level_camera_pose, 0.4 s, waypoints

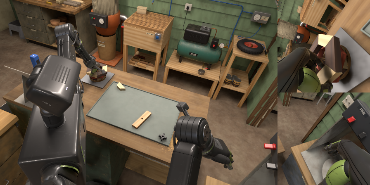R 252 561 313, 0 100 0, 98 0 19, 96, tips 15 -12 123, 21 106 124, 4 106 125, -13 107 122, -28 104 102. L -276 898 1174, -33 93 17, -38 3 -92, 22, tips 14 -21 124, 14 -71 125, 6 -45 62, -10 -43 56, -22 -42 51. Base. Camera 991, 5 67 74, 100 -7 0
R563640328500600500598500519096t500500500i500500500m500500500r500500500l500500500 L431724543467593517462503408022t500500500i500500500m500500500r500500500l500500500 B500500500

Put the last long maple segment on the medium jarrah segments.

L431724543467593517462503408030t501505500i501494500m500502509r500503506l501502505
